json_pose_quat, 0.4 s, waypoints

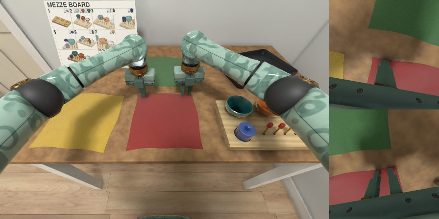R 626 -92 22, 0 -1 -100, 2 -100 1, 19. L 621 94 13, 0 0 -100, 1 -100 0, 0. Base. Head 0 52. Camera 198 0 440, 62 0 -78, 0 -100 0
{"right": {"position": [0.626, -0.092, 0.022], "rotation": [0.004, 1.000, 0.011, 0.000], "gripper": 0.019}, "left": {"position": [0.621, 0.094, 0.013], "rotation": [0.001, 1.000, 0.005, -0.001], "gripper": 0.000}, "base": [0.000, 0.000, 0.000], "head": [0.001, 0.901]}

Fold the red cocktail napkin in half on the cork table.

{"right": {"position": [0.633, -0.118, 0.021], "rotation": [0.003, 1.000, 0.006, -0.001]}, "left": {"position": [0.621, 0.095, 0.012], "rotation": [0.005, 1.000, -0.001, -0.001]}, "base": [0.000, 0.000, 0.001]}
